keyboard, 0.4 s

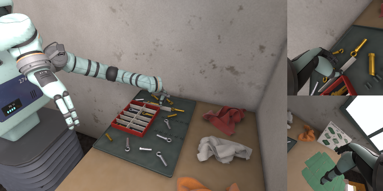R -202 256 315, 0 100 0, 69 0 -73, 81, tips 13 -10 103, 18 89 104, 3 90 105. L 86 586 790, -1 100 0, -44 -1 -90, 23, tips 13 -21 105, 19 -57 105, 6 -57 105. Camera 1439, -2 56 83, 100 4 0

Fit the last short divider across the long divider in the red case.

R> a1 L> d3 f4 s2 q2
